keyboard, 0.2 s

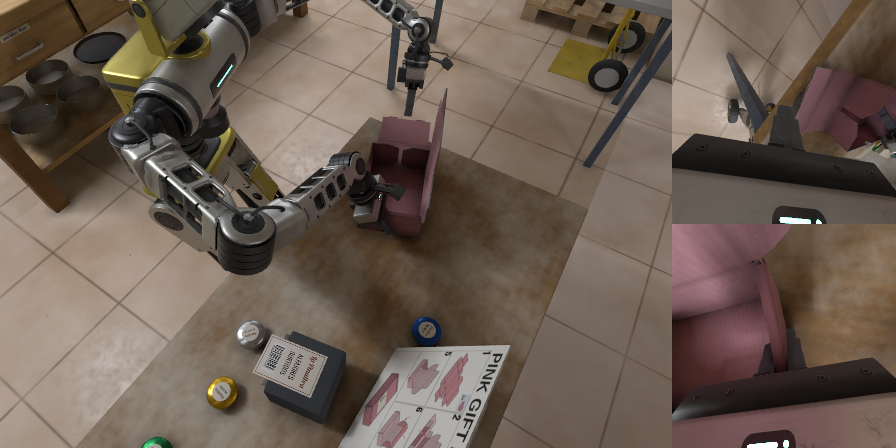R 104 824 556, 47 88 -10, -22 1 -98, 9. L 183 808 932, -11 88 -46, -11 -47 -88, 0. Base. Camera 846, -2 82 57, 100 2 0

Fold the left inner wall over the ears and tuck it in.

R> x1 L> d1 s1
